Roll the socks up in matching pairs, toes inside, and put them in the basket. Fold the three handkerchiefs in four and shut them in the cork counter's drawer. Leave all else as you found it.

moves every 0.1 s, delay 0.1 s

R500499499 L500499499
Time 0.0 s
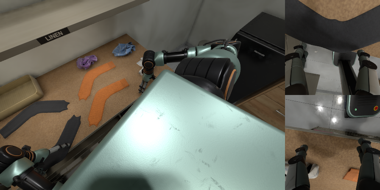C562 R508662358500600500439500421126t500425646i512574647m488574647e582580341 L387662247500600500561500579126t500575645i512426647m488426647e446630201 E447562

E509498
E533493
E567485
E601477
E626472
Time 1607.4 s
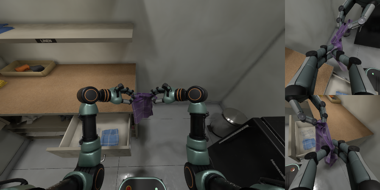C548 R511614353425550542535476591000t500494646i512504647m488504648e554630263 L486614352572553545537526411000t500506646i512496647m488496646e447631262 E500548

hold
hold
hold
hold
hold
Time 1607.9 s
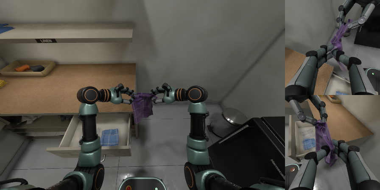C548 R512614353425550542535476591000t500494646i512504647m488504648e554630263 L486614352572553545537526411000t500506646i512496647m488497646e447631262 E500548

hold
hold
hold
hold
R501499497 L499499496
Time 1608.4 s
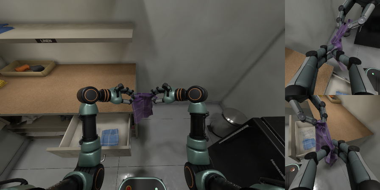C548 R512614353425550542535476591000t500494646i512504647m488504648e554630263 L486614352572553545537526411000t500506646i512496647m488497646e447631262 E500548

R502499495 L499499495
R502499493 L499499494
R502498493 L499499494
R502498494 L498499493
R502498494 L498499494
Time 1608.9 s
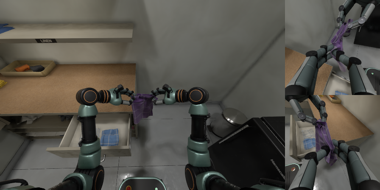C548 R512614351425550542535476591000t500494646i512504647m488504648e554631262 L486614350572553545537526411000t500506646i512496647m488497646e447631261 E500548

R502499494 L498500494
R502498494 L498500494
R502498494 L498499494
R502498494 L498499494
hold
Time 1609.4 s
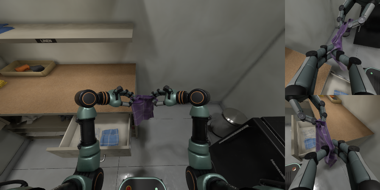C548 R512614349425550542535476591000t500494646i512504647m488504648e555632260 L486613348572552545537526411000t500506646i512496647m488497646e447632259 E500548

R502499497
hold
hold
R502498499
B500504500
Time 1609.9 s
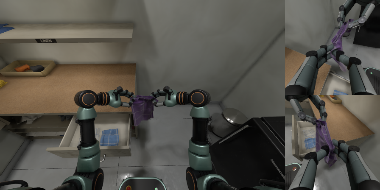C548 R512614348425550542535476591000t500494646i512504647m488504648e555632259 L486613347572552545537526411000t500506646i512496647m488497646e447632259 E500548

B502514501
B503528501
B505542501
B506552502
B507560503
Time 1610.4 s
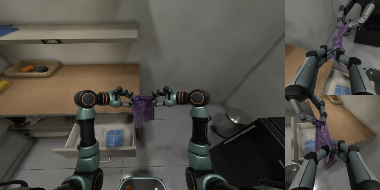C548 R512614348424550542535476591000t500494646i512504647m488504648e556632259 L485613347572553545537526411000t500506646i512496647m488497646e448632258 E500548

B507563503
B507563502
B507562502
B506558502
B505552502
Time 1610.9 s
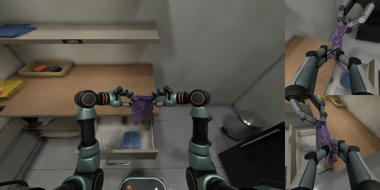C548 R512614348425550542535476591000t500494646i512504647m488504648e558632259 L486613347572552545537526411000t500506646i512496647m488497646e450632258 E500548

B505542502
B504529501
B502516501
hold
hold
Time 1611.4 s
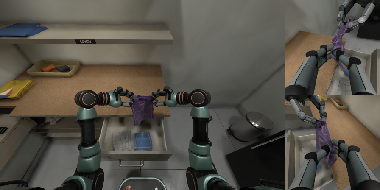C548 R513614348425551542535476591000t500494646i512504647m488504648e557632259 L486614347573552545537526411000t500506646i512496647m488497646e449632258 E500548

hold
hold
hold
hold
hold
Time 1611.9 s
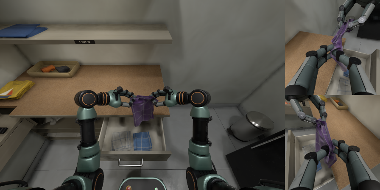C548 R512614348425550542535476591000t500494646i512504647m488504648e555632259 L486613347572552545537526411000t500506646i512496647m488497646e447632259 E500548

hold
R501499499 L501499499500500500500
R500499499 L500499499
hold
hold
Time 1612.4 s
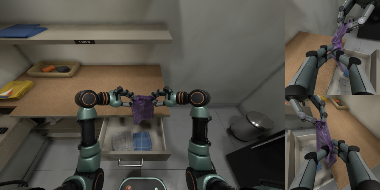C548 R512614348425550542535476591000t500494646i512504647m488504648e555632259 L486613347573552545537526411000t500506646i512496647m488497646e447632259 E500548

hold
hold
hold
hold
hold
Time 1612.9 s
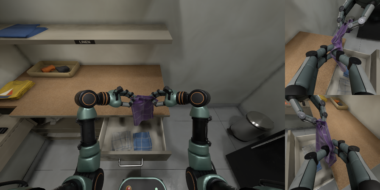C548 R512614348425550542535476591000t500494646i512504647m488504648e555632259 L486613347573552545537526411000t500506646i512496647m488497646e447632259 E500548

hold
hold
hold
hold
R500501501500500499500 L500502502
R499504504500501498500 L501505505500501501500
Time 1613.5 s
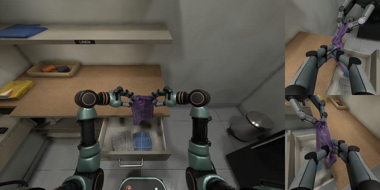C548 R512614348425550542535476591000t500494646i512504647m488504648e555632259 L486613348573552545537526411000t500506646i512496647m488497646e447632259 E500548

R499505506500501498500 L501507507
R499505506500501498500 L501506508
R499504509501501498500 L501505511500501501500t500479489i500518491m500514493
R499504512501501498500 L501504513t500485493i500513494m500509496
R500504514 L500505514500500502500t500487494i500512495m500508496
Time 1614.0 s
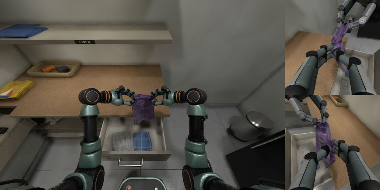C548 R512617353428553544535474590000t500494646i512504647m488504648e551631262 L487617354573554543535526410000t500506646i512496647m488496646e447631263 E500548

R500504514500500498500 L500504514
R501504514 L500504514500499502500
R500503514500500498500 L499504514
R500505513 L500505513500500502500
R500505513500500498500 L500506513500501502500
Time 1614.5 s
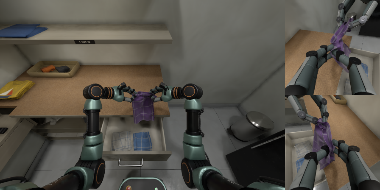C548 R512620361429555544534473590000t500494646i512504647m488504648e551629267 L487620361571556543534527410000t500507646i512496648m488496646e447629268 E500548

R500507513 L500506512
R500506513500499499500 L499507513500500502500
R500507512500499498500 L499507513500500502500
R501506512 L500507512
R500506513499500498500 L500506512500501501500
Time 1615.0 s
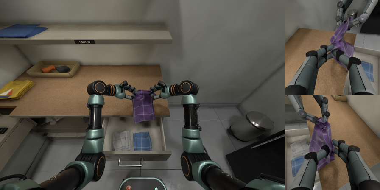C548 R512624368430558542532473591000t500494646i512504647m488504648e551626272 L487624368570558542533527409000t500507646i512496648m488496646e446627272 E500548

R500506512 L500506512500501502500
R500506513500499499500 L500506513499500502500
R501507513500499498500 L500507513499500502500
R501506513 L500506513500501502500
R500507512500500499500 L499507512
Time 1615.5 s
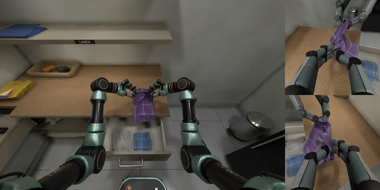C548 R512628375431560541531473591000t500494646i512504647m488504648e552624277 L487628375568560541531527409000t500507646i512496648m488496646e446624277 E500548

R500508511499499499500 L499508512499501501500
R500509511 L500510511
R500509511499499499500 L500509511499501501500
R500510511499499499500 L499510511499501501500
R500509511499499499500 L499509511499501501500
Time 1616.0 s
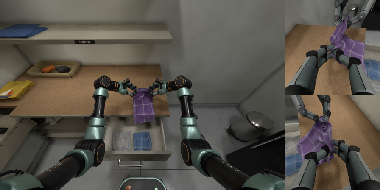C548 R512634382432562538528474592000t500494646i512504647m488504648e552620283 L487634382568562538528526408000t500507646i512496648m488496646e445620283 E500548

R500510511499499500500 L499510511499501501500
R500509510499499500500 L500510511499501500500
R501510510499499499500 L500510510499501500500
R501509511499498499500 L500510511499501501500
R501510511 L499510510499502501500
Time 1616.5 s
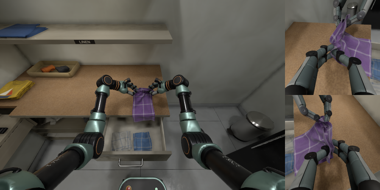C548 R512639388431563536526476593000t500494646i512504647m488504648e553617287 L487639388569563536526524407000t500507646i512496648m488496646e444617288 E500548

R500509510499499499500 L499509509
R500510508 L500510508499501501500
R500509507 L500509507
R501509507499499500500 L500509507
R501509507 L500510507499501501500
